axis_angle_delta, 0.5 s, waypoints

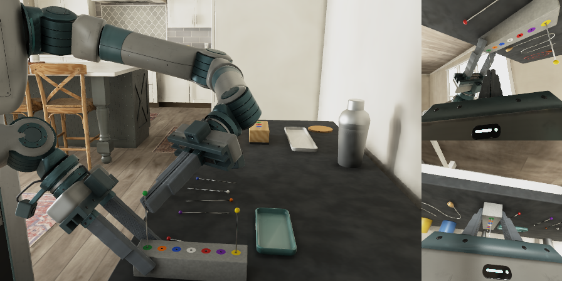R 673 163 26, 50 50 -70, -71 71 0, 50. L 668 172 115, 16 -88 -46, 98 18 0, 0. Camera 1144 -93 369, -75 61 -27, 63 78 0

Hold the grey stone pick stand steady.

right position: 0.0 0.0 0.0; rotation: -0.59 0.80 -0.06 0.5; gripper: 4.0
left position: 0.0 0.0 -2.2; gripper: 0.0
